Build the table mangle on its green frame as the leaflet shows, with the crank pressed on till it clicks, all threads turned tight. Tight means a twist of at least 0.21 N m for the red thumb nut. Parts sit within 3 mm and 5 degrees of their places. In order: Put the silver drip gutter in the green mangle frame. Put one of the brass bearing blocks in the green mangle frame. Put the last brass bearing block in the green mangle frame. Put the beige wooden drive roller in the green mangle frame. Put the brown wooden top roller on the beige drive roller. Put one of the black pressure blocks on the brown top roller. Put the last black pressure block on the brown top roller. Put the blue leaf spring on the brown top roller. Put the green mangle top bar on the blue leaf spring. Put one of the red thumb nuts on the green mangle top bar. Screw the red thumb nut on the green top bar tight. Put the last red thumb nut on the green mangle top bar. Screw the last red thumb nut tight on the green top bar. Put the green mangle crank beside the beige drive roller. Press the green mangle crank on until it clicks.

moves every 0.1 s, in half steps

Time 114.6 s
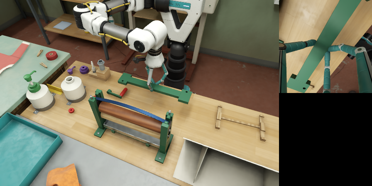C549 R509670410500600501541499591024t500467698i505510695m494509695e434602459

R457394418e509454496
R456394420e513452495
R456394420e518454491
R456394419i498469492e522452489
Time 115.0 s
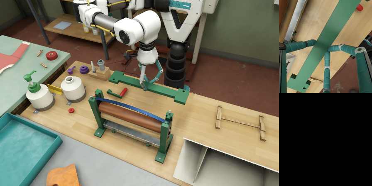C549 R502655398501600501541499591024t500467698i505510695m494509695e437594457

R456398419e528452485
R455404417496502501500
R453420411
R449442406
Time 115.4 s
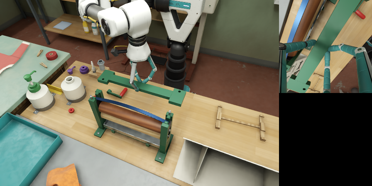C549 R493639382501600501542499591024t500467698i505510695m494510695e442586454

R447468401
R445490401499500503500t500546482m504470492
R456500419
R469502441
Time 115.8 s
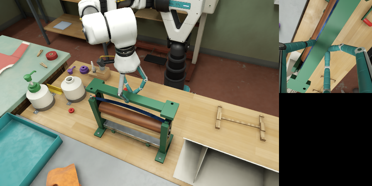C549 R484638367501600501542498591024t500467698i506510695m494510695e451585448

R483500468
R492496486
hold
hold
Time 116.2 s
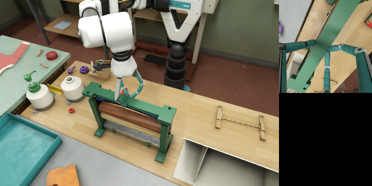C549 R482638363500600501542499591024t500467698i506510695m494510695e453585446

hold
R503492503498500501500
hold
hold
R505494502
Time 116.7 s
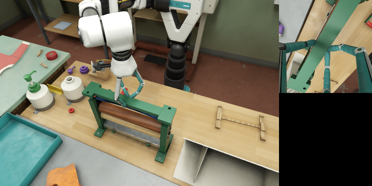C549 R482638363500600500542500591024t500467698i506510695m494510695e453585446

hold
R506496504
R507496508
R508498510500498500500
R508498510
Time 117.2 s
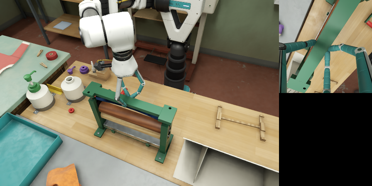C549 R482639364500600500541500591024t500467698i506510695m494510695e452585446

R506498510
R505498509
hold
R505494502500500500500
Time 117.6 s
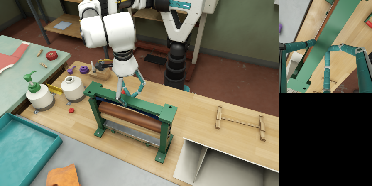C549 R483640365500600500541500591024t500467698i506510695m494510695e451586447

hold
hold
hold
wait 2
R504494505
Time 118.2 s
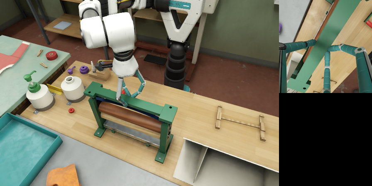C549 R483640365500600501541499591024t500467698i506510695m494510695e452586447

hold
hold
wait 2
R503494503
R503496501
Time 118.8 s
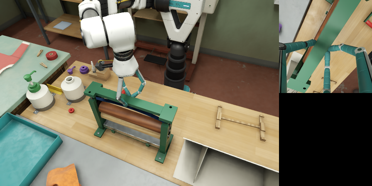C549 R483640365500600501541499591024t500467698i506510695m494510695e451586447

R503502501
R502506499
R503510501
R503512501
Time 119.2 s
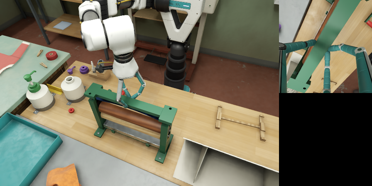C549 R483642365500600501541499591024t500467698i506510695m494510695e451587447

R503516503
R503520503
R503516503
R503510501
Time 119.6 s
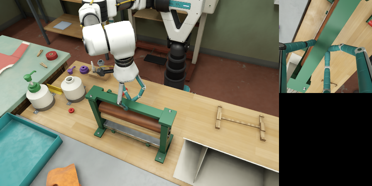C549 R483646365500600501541499591024t500467698i506510695m494510695e450589447

R503502501
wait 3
R503498501t500535488i495481495m507481494
R503496503t500512497i499493499m502493499
R501488504t500499500i501500500m499500500
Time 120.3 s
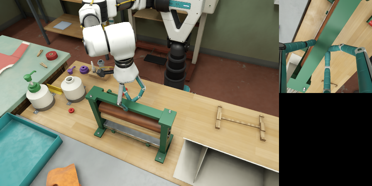C549 R483646365500600501541499591025t500466698i506510695m494510695e450589447

R498478507498498501500t500499500i501500500
R486466520491498504500t500499500i502501500m498501500
R472462539482498505500t500499500i502500500m498501500
R448472565471496509500t500495500i508503501m492503501
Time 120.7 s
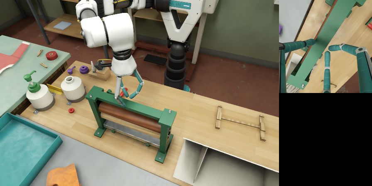C549 R480642368498600494540506592030t500464698i508511695m491511695e446587451

R431484587461496511500t500501501i517503504m484503504
R419494600456494515500t500508501
R417498607457494517500t500503500i504498501m497498501
R416500605466494517500t500512497i482489494m518489494
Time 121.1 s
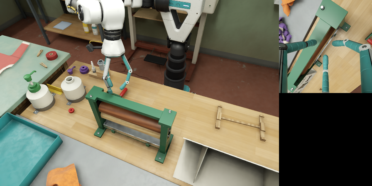C549 R465640383490595470535531588041t500467699i521512698m479512698e425588474

R417502603478494515500t500503500i501501500m499501500
R416502599491496514500t500509499i495497499m504497499
R416502594499496513500t500498502i512507504m488507504
R419508591504496511500e466512607
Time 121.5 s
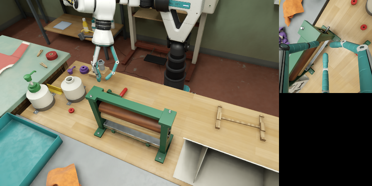C549 R450641398484591463530540586034t500474699i519511699m480511699e415591496

R425520583506496510500
R436546572508496510500
R448574559507496508500
R460598546508496505500
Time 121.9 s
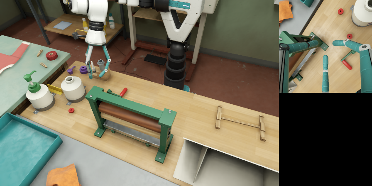C549 R440647409480592465526539588042t500472700i524514700m476514700e411595510

R466612539510496503500
R469618531515496499500
R468620529521494494500e495540519
R468620527529494487500e497536503
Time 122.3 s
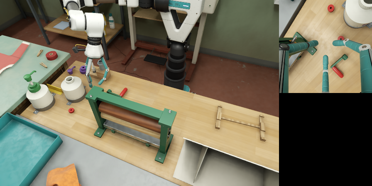C549 R433670416482595474524530592042t500472700i524514700m476514700e409602516

R466620528534494483500e499534492
R467616526534496478500
R469610525534496478500
R476588520529496480500
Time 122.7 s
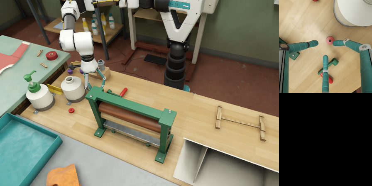C549 R428689421495600493524508597042t500472700i524514700m476514700e409608513

R482564515520496486500
R491534510
R498514505
R503502501502500499500
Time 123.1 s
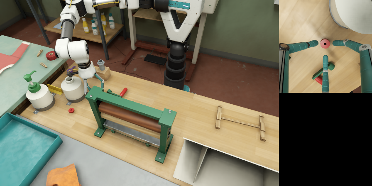C549 R427696423500600500522500597042t500472700i524514700m476514700e410611510

hold
hold
hold
R500506500
R500518500
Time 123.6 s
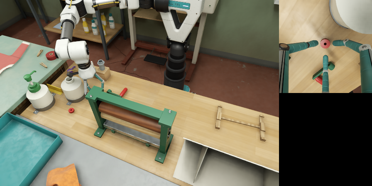C549 R427696423500600500523500597042t500472700i524514700m476514700e410611510

R500534500
R500542500
R502536499
R502526499t500503500i497498500m503498500
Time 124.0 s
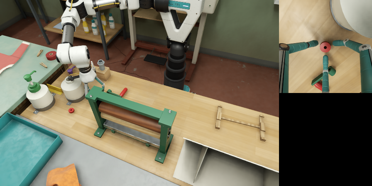C549 R426703423500600501523499597042t500472700i524514700m476514700e410614509

R503512501t500509500i496497500m505497500
R503506501t500506500i495497500
Rt500505500i495497500m505497500
Rt500503500i495497500m504497500
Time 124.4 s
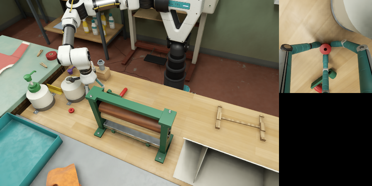C549 R426705423500600500523500597029t500479700i518511700m482511700e410614509

Rt500505499i494497498m506496498
Rt500515495i483490493m518490493
R503498501t500523491i472484487m528484487
Rt500521492i475485489m526485488
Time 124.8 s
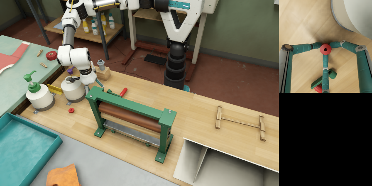C549 R426705423500600500523500597023t500483699i516509699m484510699e410614509

R503492501t500518494i476486490m525485490
R503484501500498500500t500519493i475484488m526484488
R507464497500490500500t500520493i474484488m527483488
R515440490500478500500m527484488
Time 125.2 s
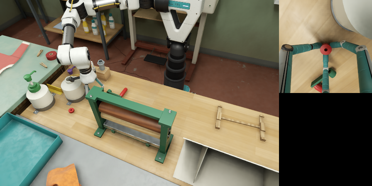C549 R426703423500600500521500598023t500483698i516510699m484510699e410614509

R529414480500458500500i473483488m528483487e501468487
R540394470500440500500e504460473
R548380464500424500500e507456463
R553376460500418500500i473484488e509456458
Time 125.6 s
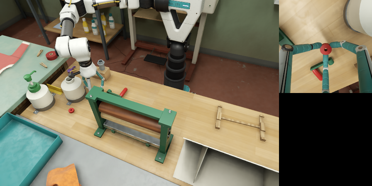C549 R431687419500600500492500600023t500483698i516509699m484510699e411608505

R555372459500414500500
R555372459500414500500
R555372459500412500500
R555372459500412500500
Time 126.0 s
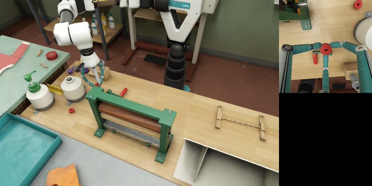C549 R440667412500600500445500584023t500483698i515510699m484510699e413600497

R557380459501412502500
R564390454501412502500
R575412443501414502500
R588436434500414500500e546468414
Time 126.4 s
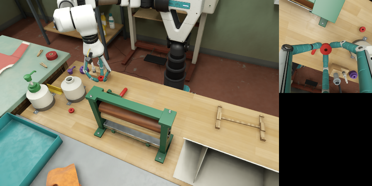C549 R448650405500600500415500552023t500483698i515510699m484510699e418593485

R601460422502414499500i474484488m528484487e557474403
R608474418500412500500
R612480414500412500500
R613484415500412500500
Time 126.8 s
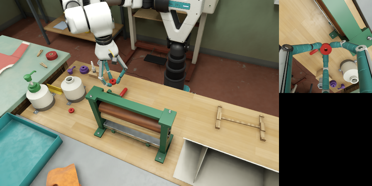C549 R466643391500600501400500499023t500483698i516510699m484510699e429589469

R612486414500412500500i473484487
R612488414498412501500
R612486414497414499500
R612486414497414499500
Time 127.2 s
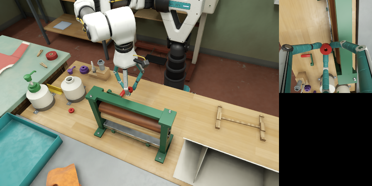C549 R485641376500600501413500451023t500483698i516510699m484510699e444587452

R612486414498414501500t500521493i472483488m529483487
R612486414498412501500
R613486415498414501500
R610486419498416501500
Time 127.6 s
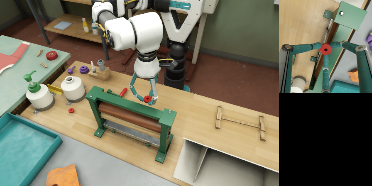C549 R503639361500600501447501415023t500483698i516510699m484510699e465586439

R595488429498426501500t500520493i473484488m528484488
R573490446498442501500
R547492467498462501500
R524494484
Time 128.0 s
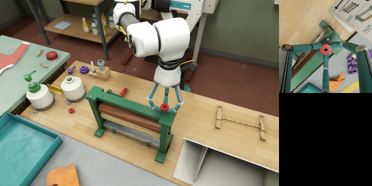C549 R516638351500600501480501402023t500483698i516510699m485510699e485585432

hold
hold
hold
hold
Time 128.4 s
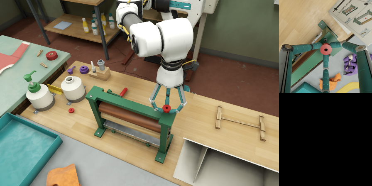C549 R517638350499600500484500401023t500483698i516510699m485510699e486585432

R508502505497500499500
R514504508
R519510510496500500500
R521512511t500519494
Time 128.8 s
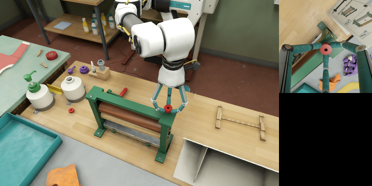C549 R519639351500600499484499401023t500483698i516510699m485510699e484585432

R519514510
R513512506
R506510504
R503508503t500519494i473485488m526484488
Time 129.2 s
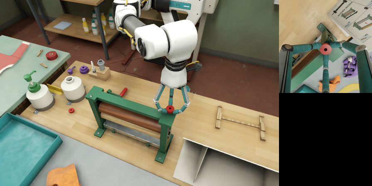C549 R520641351500600498484498401023t500483699i516509699m485510699e483586432

Ri474486488
hold
hold
R503500501500546500500t500517494i476488490m523485490
R503500501500592500500t500516495i477488491m522486491
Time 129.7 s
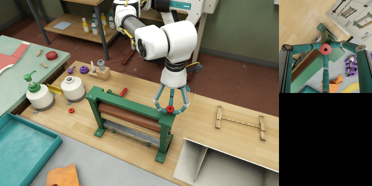C549 R520641352500600498472498404023t500483699i516509699m485510699e483587432

R504500500500628500500i478489491m521486491
R504500500500640500500t500515495
R504500500499644498500i479489491m520486491
R504500500499644498500i479489492
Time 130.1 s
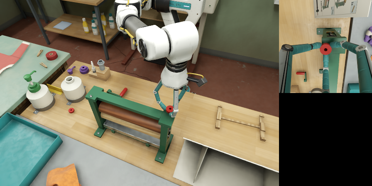C549 R521641351499600499412499452023t500483699i516509699m485510699e484586432

R504498500499644498500
R504498500502644499500
R503498501502644499500t500514496m519487492
R503498501499644498500
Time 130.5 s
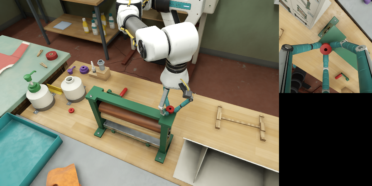C549 R521641351499600500405499531023t500482699i516509699m485510699e486586432

R503498501499646498500
R503498501499646498500
R503498501500646500500
R503498503500644500500
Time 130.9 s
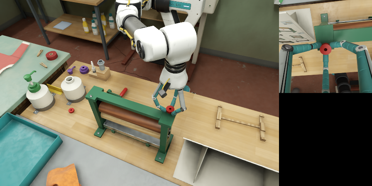C549 R520641351500600500459500591023t500482699i516509699m484510699e485586432

R505498502500644500500
R503498503500644500500i480490492
R504498500500646500500
R504498500500646500500
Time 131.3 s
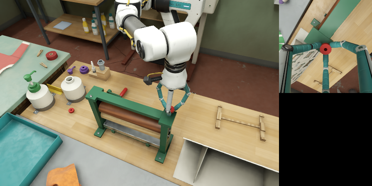C549 R520641351500600500539500592023t500482699i516509699m485510699e484586432

R505498502500646500500
R505498502500644500500
R504498500500644500500
R504498500500644500500
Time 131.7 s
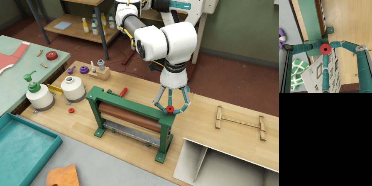C549 R520641351500600499594500534023t500482699i516509699m485510699e484586432

R504498500500644500500
R504498500500646500500
R504498500500646500500
R504498500499638498500
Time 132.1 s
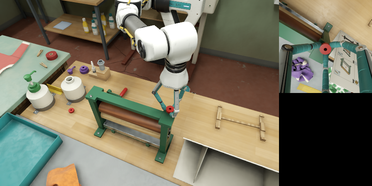C549 R520641351500600500588500453023t500482699i516509699m485509699e485585432

R504498500499598498500
R503498501499554498500
hold
R504498500500506500500
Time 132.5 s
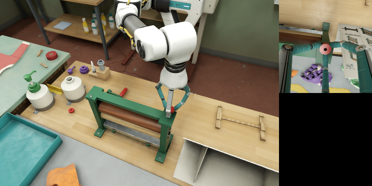C549 R520641351500600499568499427023t500482699i516509699m484509699e484585432

hold
Rm518487492
hold
R503496501500474500500t500508498i490495497m509493497
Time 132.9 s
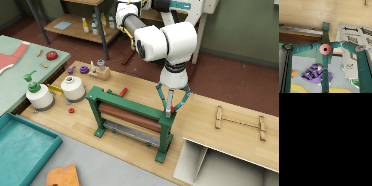C549 R520641351500600500568500427023t500481699i516509699m484509699e485585432

R503494501500426500500t500501500i501500500m500501500
R503494501500380500500t500499500i501500500m500501500
R503494501498354501500t500499500i502500500m500502500
R503496501498346501500t500498500i502500500m499501500
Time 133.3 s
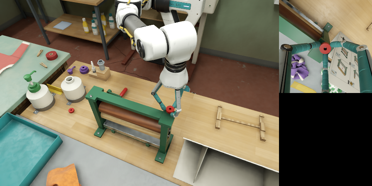C549 R521641351501600500599499483028t500479700i518510699m483510699e485585432

R503498501499344503500i502501500m498502500
R503498501499344503500t500496500i504502500m496502500
R503498501501342502500i503502500
R503498503500342500500m497501500
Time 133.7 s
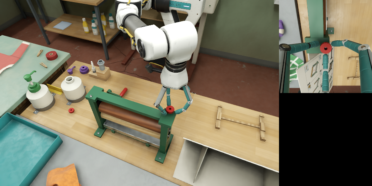C549 R521641351500600500575500566036t500475700i522512699m479512699e485585432

R503498503500342500500
R503498503498344501500
R501498502498344501500
R503498501499344503500
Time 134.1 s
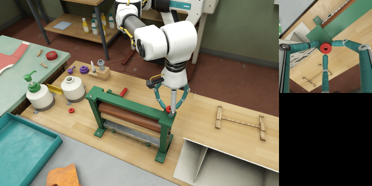C549 R521641351501600500496501600038t500475700i522512699m478512699e485586432

R503500501501342502500
R503498503501342502500
R503498501500342500500
R503498501500342500500
